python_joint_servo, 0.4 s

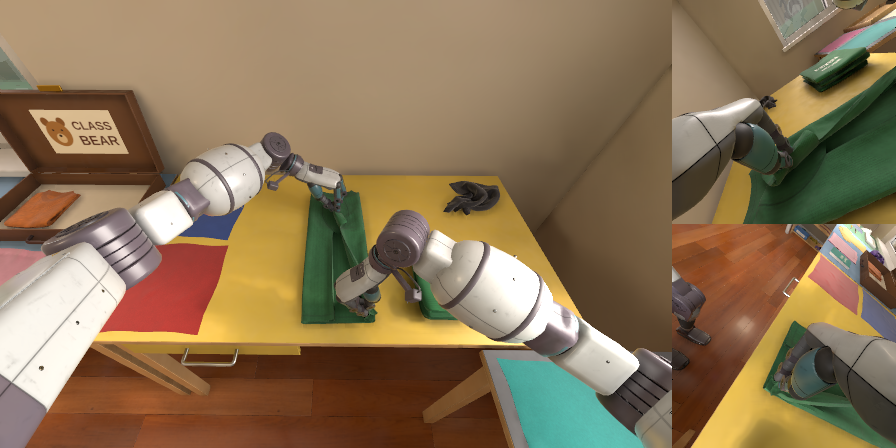R joints 55 38 -51 118 59 -85 -30, 510 -69 779, 0 -26 -97, 1 97 -26, 0, tips 18 53 152, 31 61 154, 6 61 152. L joints 85 23 -69 56 114 -62 -77, 841 7 802, 0 -26 -96, 0 96 -26, 0, tips 22 -49 154, 31 -66 156, 4 -59 153. Torso joints 466. Base. Head 0 48. Camera 202 0 1424, 67 0 -74, 0 -100 0
right.servo_j([0.956, 0.659, -0.892, 2.066, 1.031, -1.480, -0.520])
right.gripper.move(0.000)
right.move_thumb(0.018, 0.053, 0.152)
right.move_index(0.031, 0.061, 0.154)
right.move_middle(0.006, 0.061, 0.152)
left.servo_j([1.492, 0.396, -1.200, 0.969, 1.993, -1.078, -1.348])
left.gripper.move(0.000)
left.move_thumb(0.022, -0.049, 0.154)
left.move_index(0.031, -0.066, 0.156)
left.move_middle(0.004, -0.059, 0.153)
torso.move(0.466)
base.move(0.000, 0.000, 0.000)
head.move(0.002, 0.837)

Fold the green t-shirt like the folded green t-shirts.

right.servo_j([0.950, 0.679, -0.883, 2.068, 1.043, -1.473, -0.534])
right.move_thumb(0.026, 0.083, 0.137)
right.move_index(0.028, 0.040, 0.143)
right.move_middle(0.007, 0.053, 0.148)
left.servo_j([1.497, 0.365, -1.209, 0.960, 1.985, -1.059, -1.331])
left.move_thumb(0.026, -0.086, 0.137)
left.move_index(0.028, -0.038, 0.143)
left.move_middle(0.007, -0.050, 0.148)
head.move(0.004, 0.837)
